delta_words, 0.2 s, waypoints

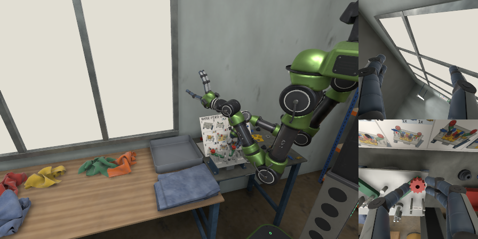R 391 816 1165, 1 100 1, 91 -1 41, 30, tips 0 -26 145, 12 22 146, -12 22 146. L 80 293 999, -58 -62 53, -46 79 41, 126, tips 0 75 145, 12 -74 147, -12 -74 147. Base. Camera 924, 0 45 89, 100 1 0

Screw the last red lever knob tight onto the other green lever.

R left 2 up 1 ccw 38 close 1t500502499i500498499m500498499 L right 0 tipaway 0i500500500m500500500 B500500500
